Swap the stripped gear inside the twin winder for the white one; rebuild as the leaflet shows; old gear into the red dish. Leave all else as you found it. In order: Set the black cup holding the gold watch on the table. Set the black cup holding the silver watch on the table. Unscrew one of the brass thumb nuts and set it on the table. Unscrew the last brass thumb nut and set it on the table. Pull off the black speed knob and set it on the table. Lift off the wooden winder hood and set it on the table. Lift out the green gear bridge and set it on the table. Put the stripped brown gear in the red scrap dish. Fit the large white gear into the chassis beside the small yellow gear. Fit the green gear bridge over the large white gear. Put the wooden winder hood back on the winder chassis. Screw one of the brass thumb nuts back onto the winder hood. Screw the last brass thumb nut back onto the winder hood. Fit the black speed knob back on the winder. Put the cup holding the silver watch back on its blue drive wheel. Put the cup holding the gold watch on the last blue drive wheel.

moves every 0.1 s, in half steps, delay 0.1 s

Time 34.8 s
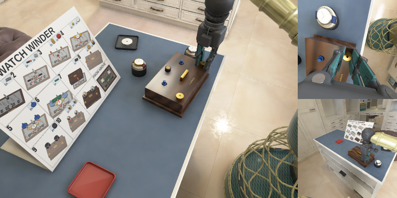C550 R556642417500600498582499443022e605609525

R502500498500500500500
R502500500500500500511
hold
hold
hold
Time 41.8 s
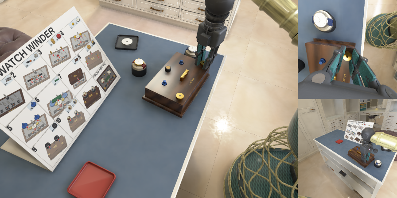C550 R556642417500600499578499438022e605607525

hold
hold
R500500498498500500511
hold
hold
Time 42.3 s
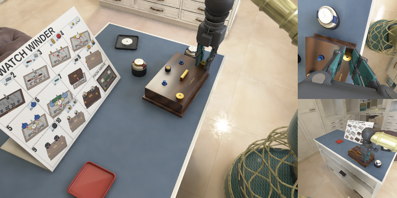C550 R556642417500600498583499444027e605608525

hold
R500500500500510500500
R500500500502548500500e502494502
R502498500502584500500
R502498498500600500500
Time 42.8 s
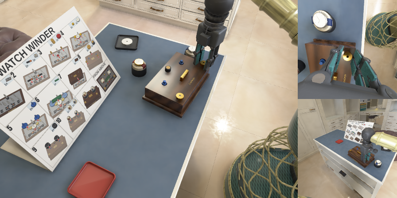C550 R556642417500600498566499425033e605608525

R500498500500602500500
R500500500500600498500e508482500
R500500500500602498500
R500500500500602500500
R502498498500600500500
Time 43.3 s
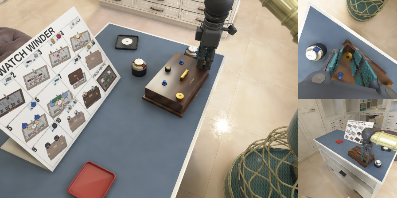C550 R556642417500600498475498403033e608601525

R502498498500600500500e510480498
R500498500500600500500
R500500500500602498500
R500498498500602498500e510478498
R500498498500600500500
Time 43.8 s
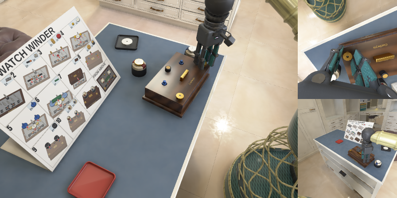C550 R556642417500600498406500466033e611594524

R500500500500602500500
R502500500500602500500
R502498500500600500500e511478495
R500498500500600500500
R500500500500602498500
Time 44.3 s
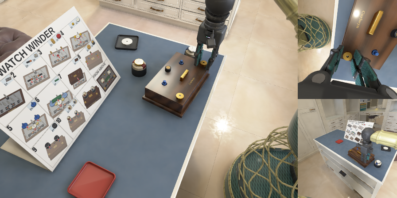C550 R556642417500600498419501558033e614588523

R500498498500604500500
R500498498500604500500e513472493
R502500500500604500500
R500500500500606498500
R500498498500606498500e516470488
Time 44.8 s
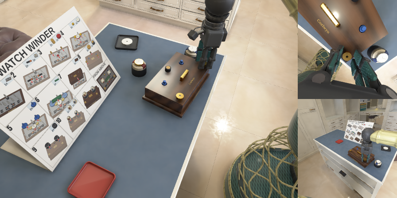C550 R556642417500600498506502600033e618579521

R500498498500606500500
R500500500500606500500
R502498500500606500500e517462484
R502500500500604500500
R500500500500606498500
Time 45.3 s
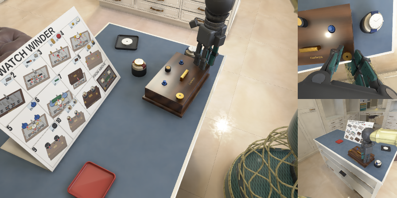C550 R556642417499600498588501547033e623570517

R500498500500604498476e519460475
R500498498502572500500
R500500500502530500500
R500500500500506500500
hold
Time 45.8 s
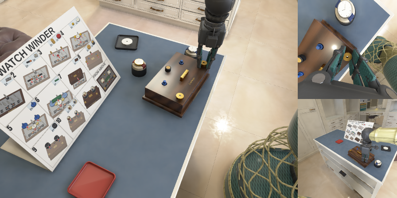C550 R556642417500600498599500485022e627561512

R500500500500466500500
R500500500500422500500
R500500500500400500500e479544525
R502500500500396502500
R502500498500396502500
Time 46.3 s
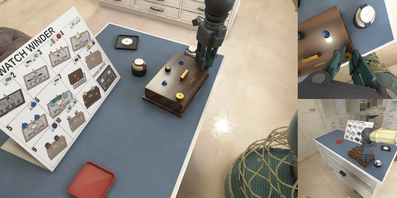C550 R556642417500600499590501543022e624567515

R502500498500394500500e480542519
R502500500498394500500
R502500500498394500500
R502500500500394500500
R502500500500394500500e483536514
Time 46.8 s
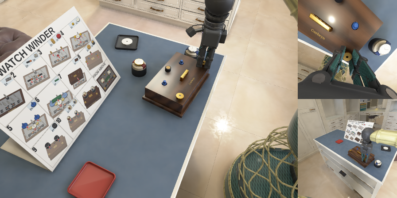C550 R556642417500600498511502599022e619577520

R502500500500394500500
R502500500500394500500
R502500500500398502500
R502500500500398502500e488534509
R502500500500398500500
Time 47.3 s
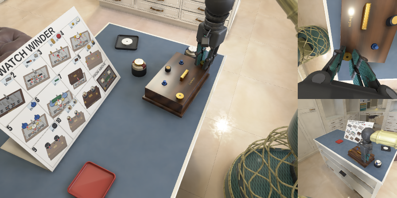C550 R556642417499600498422500563022e615585522

R500500500500400500500
R500500500500400502500
R500500500500400500500e487528507
R500498500500400502500
R500498500500398502500
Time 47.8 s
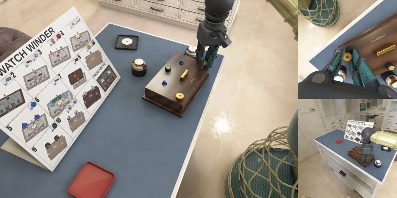C550 R556642417500600498404500471022e611593524

R500498500500398502500
R500498500500398502500e489528505
R500498500500398502500
R500498500498400502500
R500498500498400502500
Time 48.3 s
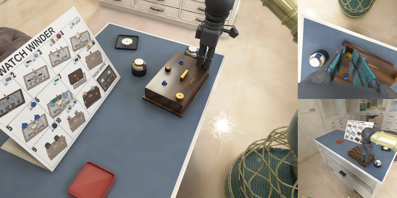C550 R556642417500600499471499404022e608600525

R500498500500400502500e490526502
R500498498500398500500
R500498498500398500500
R500498498500398502500
R500498498498416502500
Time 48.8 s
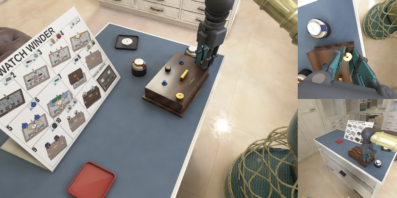C550 R556642417500600499562499422022e606606525

R500498498498456502500
R500498498500486502500e496510501
R500498498500498500500
hold
R500498498500502500511
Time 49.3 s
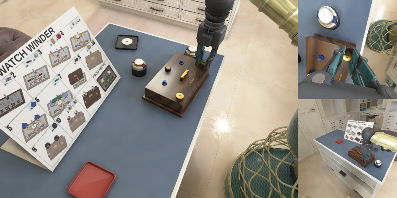C550 R556642417500600498583499444022e604609525

hold
hold
hold
R500500500500516500500
R500500500500556500500
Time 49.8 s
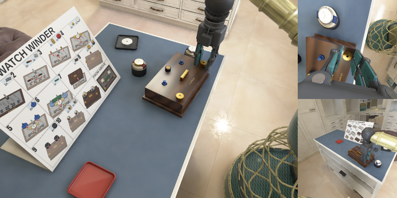C550 R556642417500600498582499442033e604609525

R502500500500588500500
R502500500500600500500
R500500498500602500500e508480500
R500500498500600498500
R500500500500600498500
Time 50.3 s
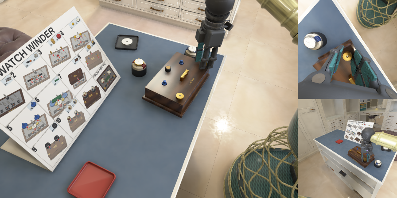C550 R556642417499600498510498401033e607604525

R502498500500602500500
R502498500500602500500e510480498
R500498500500600498500
R498500500500600498500
R500498498500600500500
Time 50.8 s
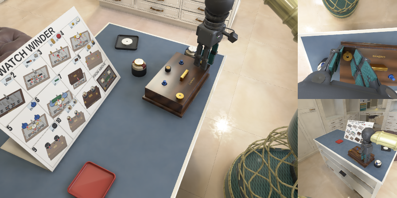C550 R556642417500600498423499436033e610598525

R502498498500602500500e510480498
R502500500500600500500
R500500500500602500500
R500498498500600500500
R500498498500600500500e511478495
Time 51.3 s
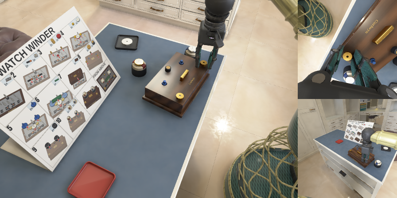C550 R556642417499600499404500528033e613590524

R500500500500600498500
R500500500500602498500
R502498498500604500500
R502498498500604500500e515472495
R500498500500606500500
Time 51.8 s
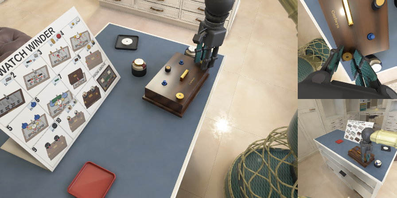C550 R556642417500600498470502595033e616583522

R500500502500606500500
R502500500500604500500e514470491
R502498498500606498500
R500500498500606498500
R500498500500606500500
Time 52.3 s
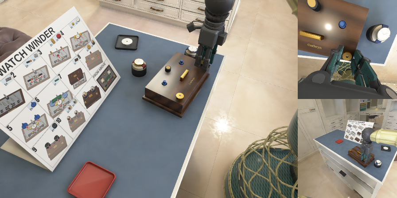C550 R556642417500600498565501576033e621574519

R500498500500606500500e518464482
R500498500500604500500
R500500500500600498476
R502498498500566500500
R500498498502524500500
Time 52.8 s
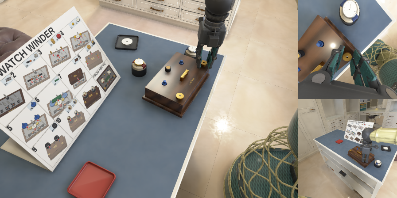C550 R556642417500600498600500490023e626563514

hold
R500500500500494500500
R500500500500456500500e489526515
R500500500500414500500
R500500500500396502500
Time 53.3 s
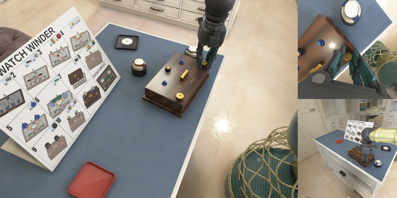C550 R556642417500600499600500508022e626563513

R500498498500392502500e478544523
R500500500498392500500
R500500500498394500500
R502500500500394502500
R502498500500396502500e485538516
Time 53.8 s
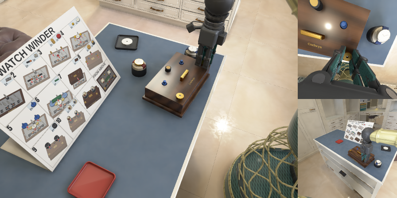C550 R556642417500600499545501589022e620574519

R502500500500398500500
R502500500500396500500
R502500500498396500500
R500498500500396500500
R500498500500398500500e484534510
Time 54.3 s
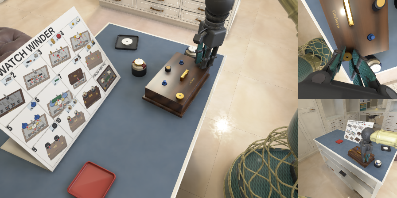C550 R556642417500600499450501587022e616583522

R502496500500410500500
R500496500500424500500
R500496500500444500500
R500496500500464500500
R500498500500482500500
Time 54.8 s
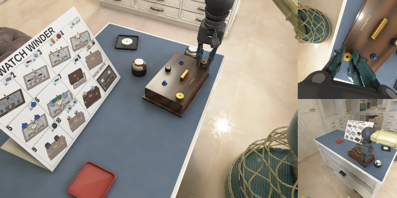C550 R556641417500600498405501533022e613589523

hold
hold
R505484505
R511474514500506500500
R528488543500526500500
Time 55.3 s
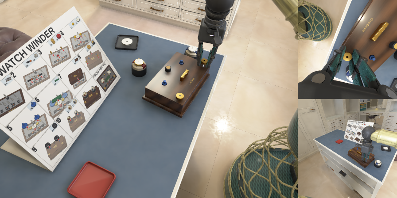C550 R557639418500600498404501528022e614589524

R541516567500544500500
R539550565500536500500e557544553
R528572545502520500500e533550540
R515578523
R508564508
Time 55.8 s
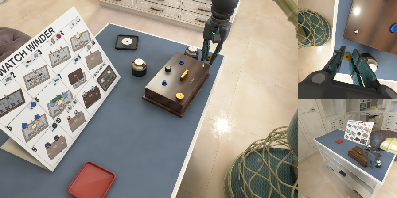C550 R565650432499600498415500553022e627597535

R502542502
R500526498500502500500
R500512498
hold
hold
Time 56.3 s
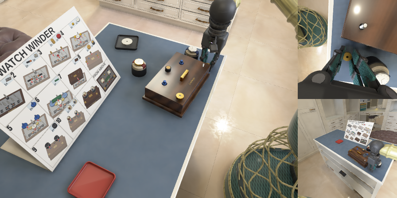C550 R565658432500600499415500553022e627601537

R502504500500500500514
hold
hold
hold
R500486498
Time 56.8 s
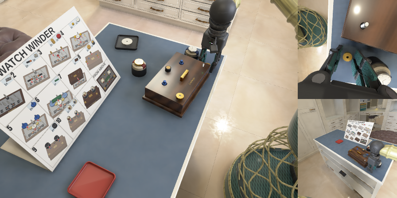C550 R566659433500600498416500554036e627602537

R500466498
R497438495
R491412488
R484408473500514500504e481454469
R473428453500538498500
